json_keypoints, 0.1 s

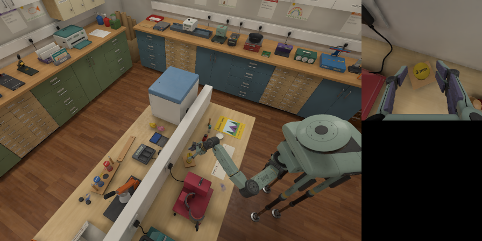R 845 -162 143, 56 -15 -81, -25 -97 0, 66. Base. Camera 998 526 1384, -7 -64 -77, -100 9 1
{"arm": {"points": [777.1, -144.0, 240.4, 855.7, -120.0, 142.9, 834.1, -203.5, 143.0]}, "base": [0.0, 0.0, 0.000]}

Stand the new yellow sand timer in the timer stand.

{"arm": {"points": [783.3, -144.9, 222.0, 861.7, -123.1, 124.7, 841.2, -202.6, 125.0]}}
